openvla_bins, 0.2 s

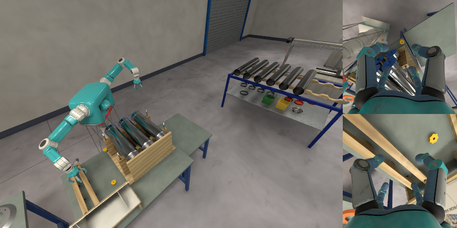R -732 502 1139, 14 73 66, 68 41 -60, 85, tips 0 -49 123, 50 0 123, 0 49 123, -49 0 123. L -384 -299 1677, 5 76 64, 54 -56 63, 66, tips 0 40 123, 39 0 123, 0 -40 123, -40 0 123. Base. Camera 1464, -4 -77 -64

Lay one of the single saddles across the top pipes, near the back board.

107 148 134 132 165 169 173 128 128 128 128 128 128 128 128 128 128 128 128 128 128 128 128 128 128 133 128 128 128 128 128 128 128 128 128 128 128 128 128 128 128
